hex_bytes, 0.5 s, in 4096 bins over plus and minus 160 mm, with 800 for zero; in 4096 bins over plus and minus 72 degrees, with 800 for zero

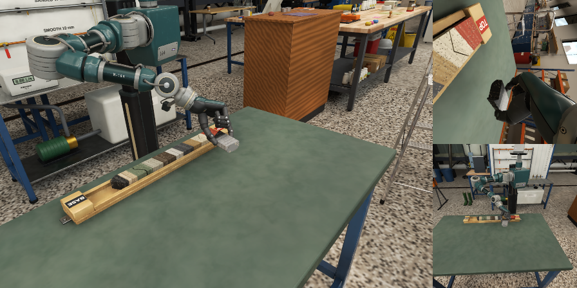R 8 408 763, 40 74 -53, 79 1 61, 30, tips 16 15 124, 16 75 125, 6 45 63, -10 43 56, -22 42 51. Base. Camera 504, -1 49 87, 100 3 0

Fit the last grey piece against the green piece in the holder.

82C3C97E198C8049B2DA3800800800800800800800800800800800800800800800800800800
